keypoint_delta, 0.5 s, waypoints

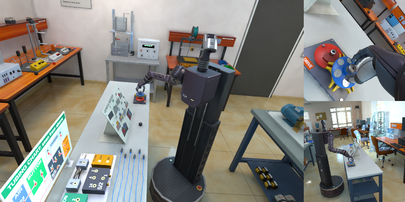R -42 796 1522, 0 100 0, -97 0 -23, 35, tips 13 15 105, 20 63 105, 5 63 105, -8 34 56, -18 33 50. Base. Camera 868, 4 51 86, 100 -9 0

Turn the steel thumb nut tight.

R500500501467499492533499508t503534494i498481496m498481495r500500499l501499500 B500500500
